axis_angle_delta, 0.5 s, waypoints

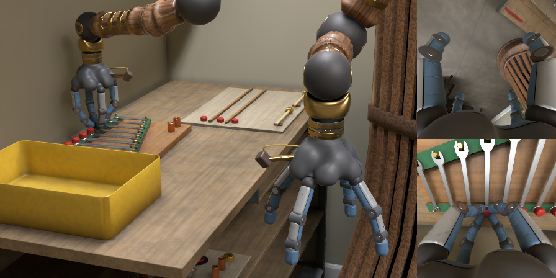R 568 -659 63, 0 0 -100, 100 1 0, 15, tips 0 -17 179, 18 0 178, 0 18 179, -17 0 179. L 476 329 105, 0 0 -100, 44 -90 0, 195, tips 0 110 179, 110 0 179, 0 -110 179, -110 0 179. Base. Camera 1157 1236 653, -43 -85 -32, -89 46 -2

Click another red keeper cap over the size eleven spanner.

right position: 0.0 0.1 -0.9; rotation: 0.62 0.67 -0.41 0.1; gripper: 0.0; thumb: 0.0 1.7 -1.0; index: -2.3 0.0 -1.3; middle: 0.0 -2.5 -1.5; ring: 2.2 0.0 -1.3
left position: 0.0 0.0 0.0
base: 0.0 0.0 0.0
